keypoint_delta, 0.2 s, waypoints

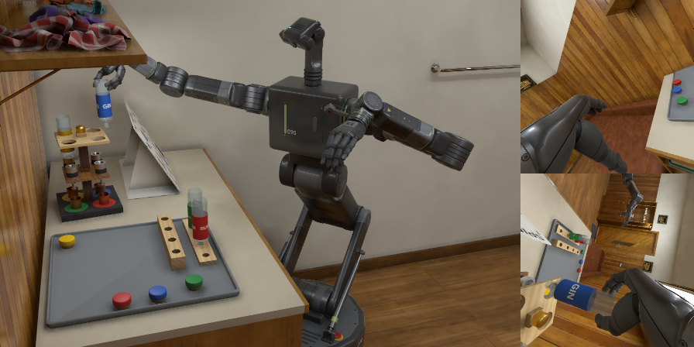R -510 421 1779, -37 54 -75, 89 -2 -45, 39, tips 15 19 124, 24 73 125, 6 73 125, -10 42 56, -22 42 51. L 199 529 1353, -25 87 -43, 44 50 75, 96, tips 15 12 123, 21 -106 124, 4 -106 125, -13 -107 122, -28 -104 102. Base. Camera 1665, 1 38 93, 100 -1 0

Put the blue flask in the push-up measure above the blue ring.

R446504528512500495486501508t502523494i499488497m500489496r500500500l500500500 L500500500500499500500500500 B500500500
